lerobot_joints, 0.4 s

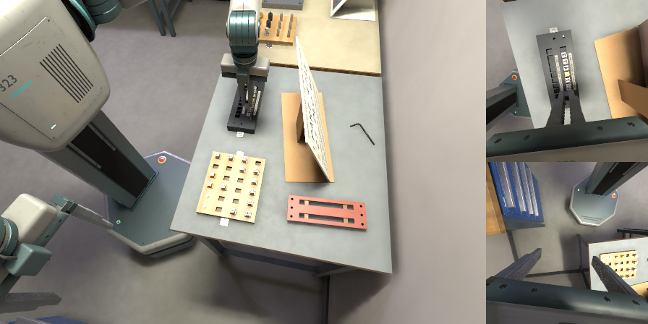R joints 101 58 -76 138 -68 101 -97, 393 -261 1074, 0 0 -100, 0 100 0, 128. L joints 88 66 -97 133 83 -83 -8, 437 323 889, 0 -1 -100, 97 26 0, 11. Torso joints 687. Base. Camera 701 -162 1540, -24 38 -89, 89 44 -5
{"right_j1.pos": 101.4, "right_j2.pos": 57.5, "right_j3.pos": -76.4, "right_j4.pos": 138.0, "right_j5.pos": -68.5, "right_j6.pos": 100.5, "right_j7.pos": -96.8, "right_grip.pos": 100, "left_j1.pos": 87.5, "left_j2.pos": 66.4, "left_j3.pos": -97.1, "left_j4.pos": 132.7, "left_j5.pos": 82.9, "left_j6.pos": -83.4, "left_j7.pos": -8.4, "left_grip.pos": 9, "t1.pos": 686.7, "forward.pos": 0.0, "left.pos": 0.0, "turn_left.pos": 0.0}

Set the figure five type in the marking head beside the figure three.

{"right_j1.pos": 101.4, "right_j2.pos": 57.5, "right_j3.pos": -76.5, "right_j4.pos": 137.9, "right_j5.pos": -68.5, "right_j6.pos": 100.6, "right_j7.pos": -96.9, "right_grip.pos": 100, "left_j1.pos": 86.9, "left_j2.pos": 81.0, "left_j3.pos": -96.4, "left_j4.pos": 129.6, "left_j5.pos": 83.5, "left_j6.pos": -82.9, "left_j7.pos": -26.0, "left_grip.pos": 5, "t1.pos": 686.5, "forward.pos": 0.0, "left.pos": 0.0, "turn_left.pos": 0.0}
